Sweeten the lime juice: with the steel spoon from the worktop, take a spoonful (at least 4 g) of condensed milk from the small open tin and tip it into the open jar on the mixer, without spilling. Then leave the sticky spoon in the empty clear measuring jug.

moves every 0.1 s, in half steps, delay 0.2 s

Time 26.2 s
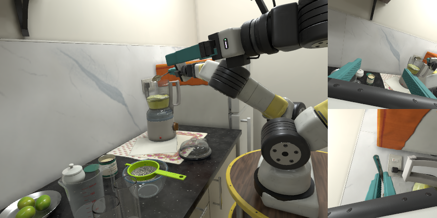C513 R506512558450501586533593518009e548518412 L510499373432512572572494569110e641505342

R501488490499494496500e532460498
R496476476498490491500e566422494
R492462461495484486500e608386499
R486452451492478481500e647362514
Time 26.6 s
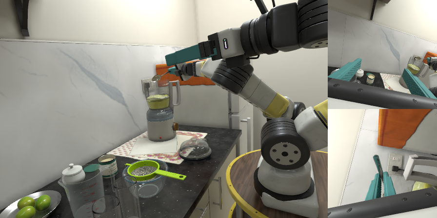C513 R505509554445504583536591520009e555510411 L510499373432512572572494569110e641505343

R485452446493476478500e670364536
R483456446493476478500e676382560
R482468450494478482500e656410574
R483482454495482486500e636432587
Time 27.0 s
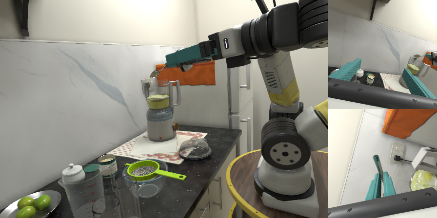C513 R501500543434516574546586522009e590482417 L510498373432512572572494569110e641505342

R482490456497486489500e630448610
R481492456499486489500e616462627
R468510440496482484500e576480613
R455526418495478480500e533492579
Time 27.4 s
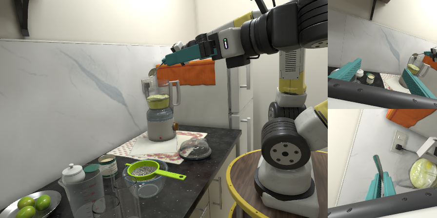C513 R497497534428525565551582526009e618470441 L510498373432512572572494569110e641505342

R448532406493476478500e509498554
R450532406493476480500e494500548
R459526421494480484500e489500543
R467520438497484487500e486502538
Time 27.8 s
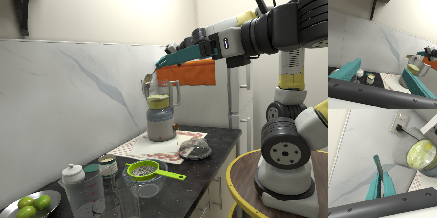C513 R486504515424539551559574531009e622469455 L510498373432512572572494569110e641505342

R471518445497484489500e482502528
R471518443497484489500e476500504
R468520434495484486500e466500479
R463522426496482484500e458502472
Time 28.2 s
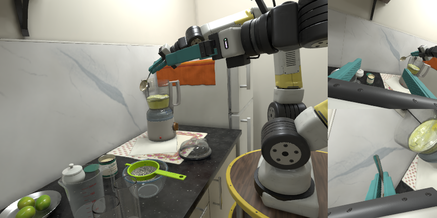C513 R479509502422548541562569537009e618469459 L510498373431512572572494569110e641505343

R458528417494478482500
R453530409495476480500
R452532405495476480500
R455532404493476480500
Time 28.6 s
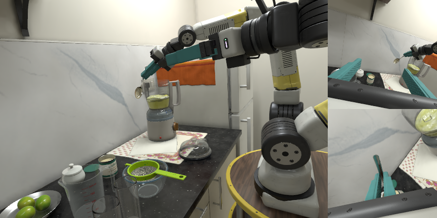C513 R469515484425560528565562544009e607470453 L510498373431512572572494569110e641505343

R454530405493476480500
R454530407495476480500
R456530408495476480500
R456530408496476483500
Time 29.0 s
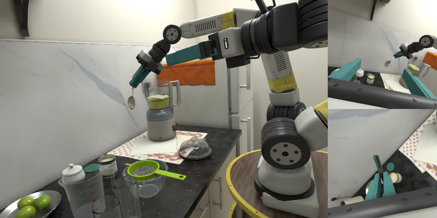C513 R458522464432572513566553553009e592474448 L509499373431512572572494569110e641505343

R455530410500476485500
R455530412505478489500
R454528414510478494500
R452528413515478500500
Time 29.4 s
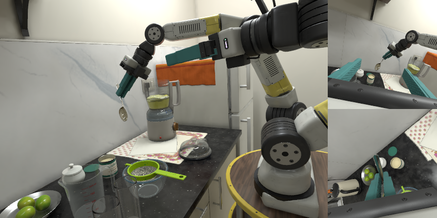C513 R447529444440580502562545565009e576481443 L509499373431512572572494569110e641505343

R451526417519478505500
R453526418525478508500
R454524422528478513500
R455522426528480513500
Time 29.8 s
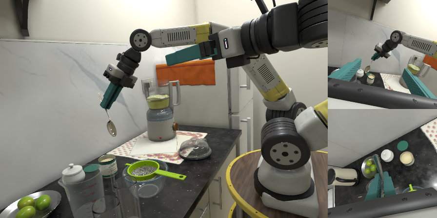C513 R436536425439579503549535580009e565490433 L509499373431512572572494569110e641505343

R457522429528480513500
R457522429527480515500
R458520429525480515500
R462518432524482512500
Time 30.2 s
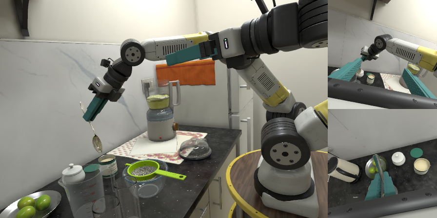C513 R424542407429570510531518593009e558499422 L510499373431512572572494569110e641505343

R470516449520486511500
R480510466513490507500
R492502483505494503500
R499498496
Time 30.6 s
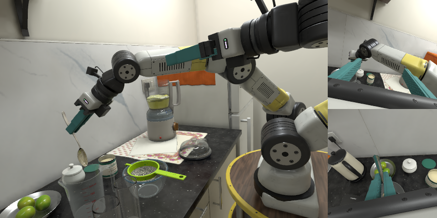C513 R418545397425565511522508597009e554509415 L509499373431512572572494569110e641505343

hold
R504498501
hold
hold
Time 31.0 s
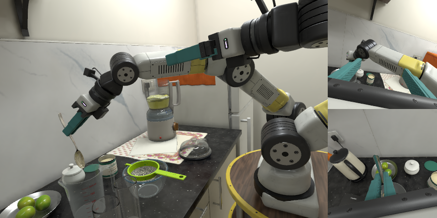C513 R417545397424564511521508598009e553509415 L510499373432512572572494569110e641505343

hold
hold
hold
hold
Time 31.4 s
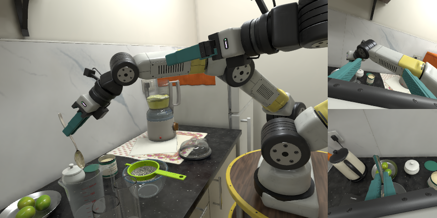C513 R417545397424564511521508597009e553509415 L510499373432512572572494569110e641505343

hold
hold
hold
hold
